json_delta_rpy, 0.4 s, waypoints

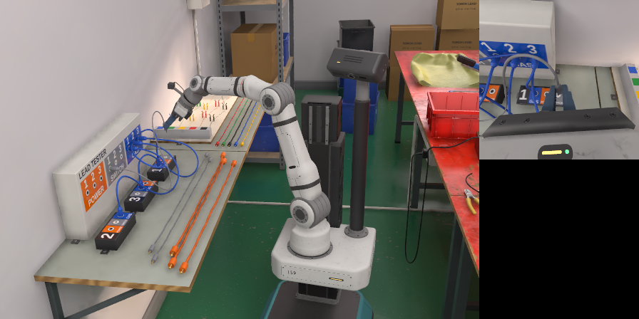R -120 -617 183, 10 -68 -72, -96 -25 9, 11. Base. Camera 1663 315 897, -86 -31 -41, -31 95 -5

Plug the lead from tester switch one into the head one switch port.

{"arm": {"position": {"x": 2.5, "y": -13.9, "z": -80.0}, "rotation": {"roll": -4.7, "pitch": -6.5, "yaw": -5.7}, "grip": 0.00}, "base": {"forward": -0.1, "left": 0.0, "turn_left": 0.0}}
